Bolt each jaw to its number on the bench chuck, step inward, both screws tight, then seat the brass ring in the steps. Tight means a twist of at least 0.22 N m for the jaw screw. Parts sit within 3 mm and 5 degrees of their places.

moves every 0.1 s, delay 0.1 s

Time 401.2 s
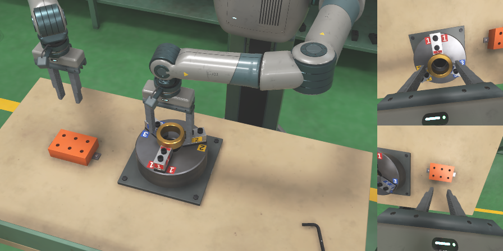C548 R413741491500600500405500530044e392690572 L485755469500600500405500531098e569681456

L501489500
L504474500
L507457499
L518448498
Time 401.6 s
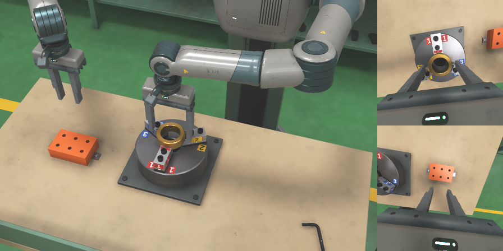C548 R413741491500600500405500530044e392691572 L485751469500600500405500531098e569679456

L531448497
L547459494e543474490
L561471492
L571481490
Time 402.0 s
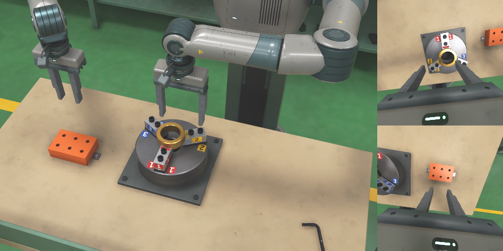C548 R413741491500600500405500530044e392691572 L496735467500600500405500531098e578670454

L576487489
L575490490
L573491491
L562492492
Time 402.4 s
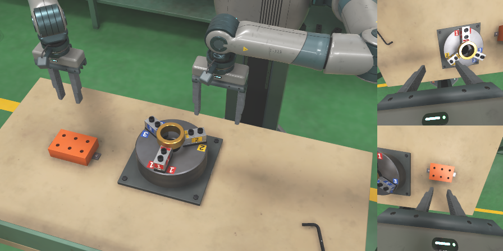C548 R413741491500600500405500530044e392691572 L520731463499600500405499531098e601667450

L547494494e545499500
L529497497
L515498499
hold
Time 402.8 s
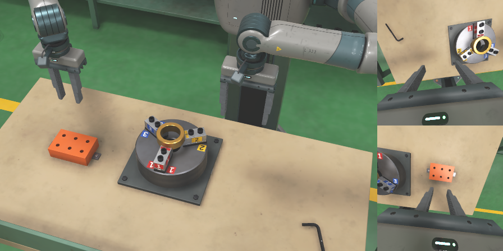C548 R413741491500600500405500530044e392691572 L534729461500600500405500531098e618666449

hold
hold
hold
hold
hold
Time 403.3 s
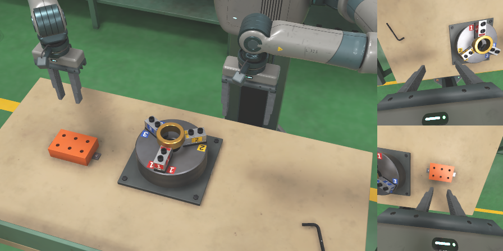C548 R413741491500600500405500530044e392691572 L535729461500600500405500531098e619666450

hold
hold
hold
hold
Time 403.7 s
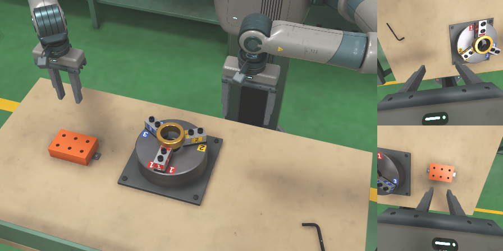C548 R413741491500600500405500530044e392690572 L535729461500600500405500531098e619666450

hold
hold
hold
hold
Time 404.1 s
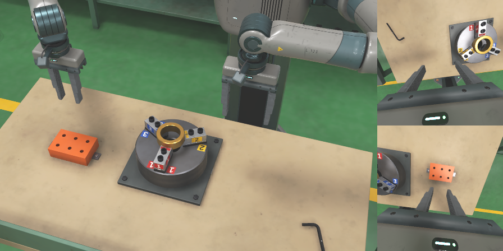C548 R413741491500600500405500530044e392690572 L535729461500600500405500531098e619666450

done
